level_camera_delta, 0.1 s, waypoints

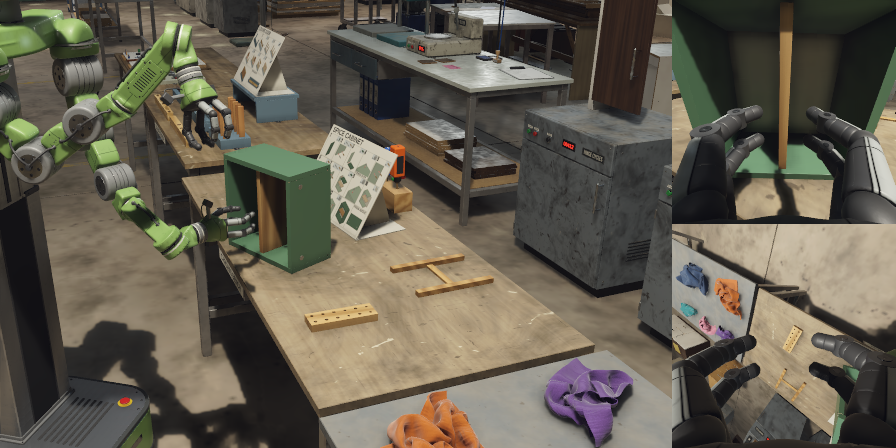R -285 509 1704, 33 88 -34, -62 48 62, 56, tips 18 -36 136, 18 37 136, -18 36 136, -18 -36 136. L -269 840 2054, 71 0 71, 71 0 -71, 48, tips 19 32 147, 18 -32 146, -18 -32 146, -18 32 146. Base. Camera 988, 0 39 92, 100 0 0

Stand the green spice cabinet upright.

R500500499500500500499t500500500i500500500m500500500r500500500 L514500515499500500501t500500500i500500500m500499500r500500500 B500501500
